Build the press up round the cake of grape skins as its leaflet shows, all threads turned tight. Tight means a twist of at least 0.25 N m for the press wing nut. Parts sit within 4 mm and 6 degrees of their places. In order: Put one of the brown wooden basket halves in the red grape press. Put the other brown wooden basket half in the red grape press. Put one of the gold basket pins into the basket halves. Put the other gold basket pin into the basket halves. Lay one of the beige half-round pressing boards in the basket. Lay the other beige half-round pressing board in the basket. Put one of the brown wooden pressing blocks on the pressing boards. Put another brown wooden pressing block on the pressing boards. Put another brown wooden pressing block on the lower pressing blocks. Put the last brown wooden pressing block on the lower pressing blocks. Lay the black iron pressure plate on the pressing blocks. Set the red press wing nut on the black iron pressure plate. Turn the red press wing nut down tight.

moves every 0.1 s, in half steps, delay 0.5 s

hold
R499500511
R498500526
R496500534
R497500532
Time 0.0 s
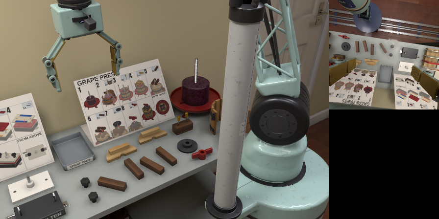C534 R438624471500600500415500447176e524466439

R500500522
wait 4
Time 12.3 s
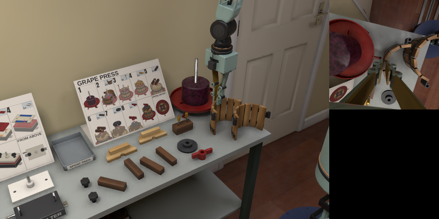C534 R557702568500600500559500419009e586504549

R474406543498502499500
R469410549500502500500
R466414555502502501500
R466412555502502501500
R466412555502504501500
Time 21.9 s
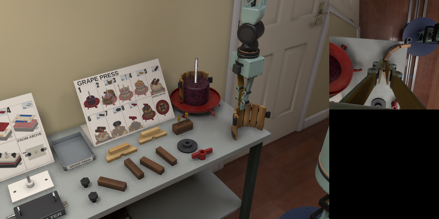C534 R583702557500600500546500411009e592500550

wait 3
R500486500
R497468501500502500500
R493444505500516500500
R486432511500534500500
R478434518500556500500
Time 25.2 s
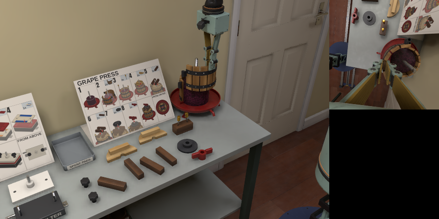C534 R548669584500600500447500585009e604489543

R503528499
hold
R500500500
hold
hold
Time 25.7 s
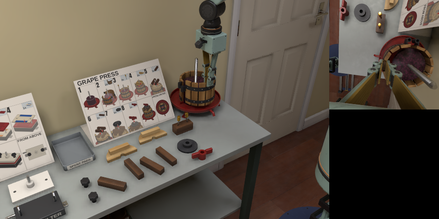C534 R547690584501600500448500585009e592501551

R497504505
R494508513499500502500
R489508517
R488500521
R488500521
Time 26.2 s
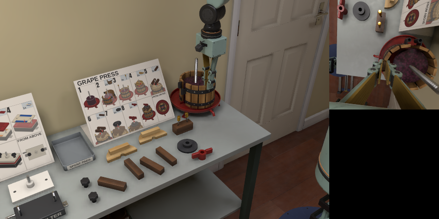C534 R548691584500600500448500585009e591501552

R489500517
hold
R498500504
hold
hold
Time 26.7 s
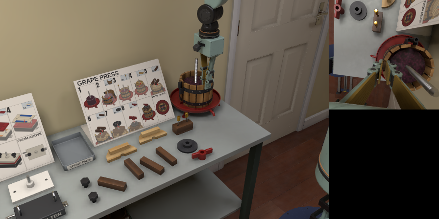C534 R545692588500600499448501585009e590504555

R500502500500500500520
hold
hold
hold
R500500500
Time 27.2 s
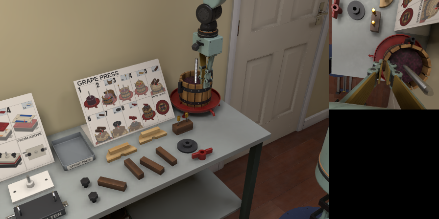C534 R544692589500600500448500585009e590504556

hold
R500498500
R500486500
R498472499
R493454492500496500500
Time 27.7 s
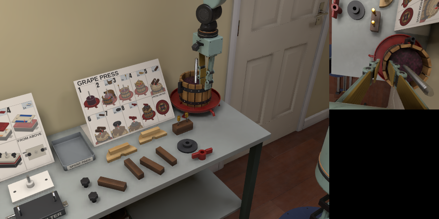C534 R544692589500600500448500585030e590504556

R485448481500492500505
R469464460501488498500
R451488442501480498500
R439510429499476497500
R438520427498474499500
R439534429499472502500
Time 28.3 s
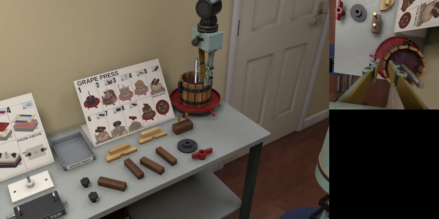C534 R543683587499600500445500584030e594499551

R442542429499474502500
R444548429497474501500
R444548432496474503500
R450544439498476504500
R456536449498480504500
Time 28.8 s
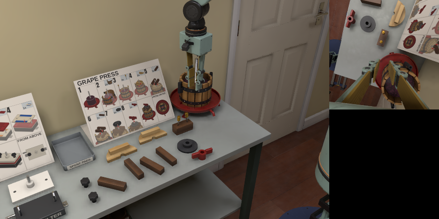C534 R527686570501600501428500570035e583502539

R469526464498486504500
R482516478498492504500
R492508489
hold
hold
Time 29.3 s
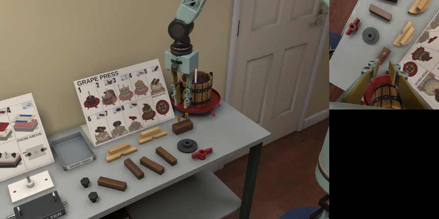C534 R513698552502600501414501551035e568512530

hold
R502510501
R503522499498498499500
R501536498
R501544498
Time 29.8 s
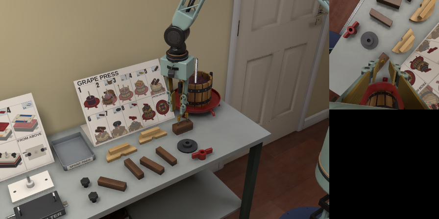C534 R510700549500600501412500548035e566514529

R501538498
R500524500
hold
R500504500
hold
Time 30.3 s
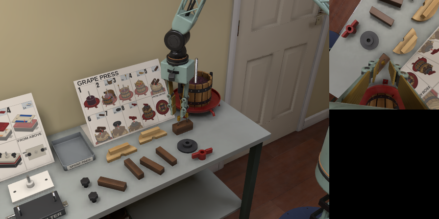C534 R511707549501600500412501547035e562519531

R500500500499500502466
hold
hold
hold
hold
